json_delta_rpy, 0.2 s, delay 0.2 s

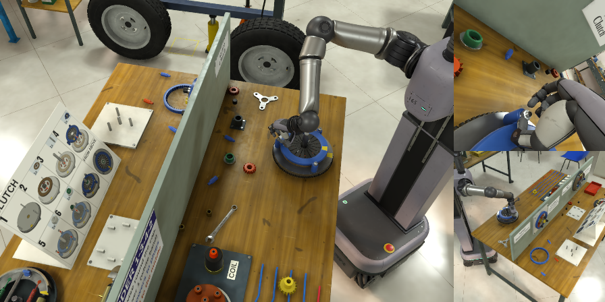R 473 -254 76, 1 -4 -100, 13 -99 4, 12, tips 14 22 90, 14 56 92, 5 37 62, -8 34 55. Base. Camera 1164 490 1244, -34 -53 -78, -84 54 0

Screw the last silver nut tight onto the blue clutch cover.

{"arm": {"position": {"x": 1.2, "y": 0.7, "z": 0.1}, "rotation": {"roll": -0.1, "pitch": -0.1, "yaw": 23.0}, "grip": 0.15}}
